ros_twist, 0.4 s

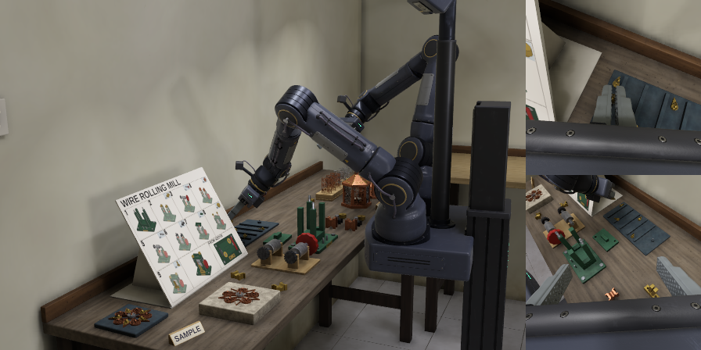R 364 -232 277, 45 65 -61, 78 -62 -9, 110. L 602 91 100, 65 17 -74, 25 -97 0, 5. Camera -203 1873 670, 35 -91 -22, -93 -36 -2

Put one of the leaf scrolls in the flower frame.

right_twist: {linear: {x: 0.000, y: 0.000, z: 0.000}, angular: {x: 0.00, y: 0.00, z: 0.00}}
right_gripper: {position: 0.110}
left_twist: {linear: {x: -0.074, y: 0.044, z: 0.224}, angular: {x: 0.00, y: -0.01, z: 0.16}}
left_gripper: {position: 0.005}
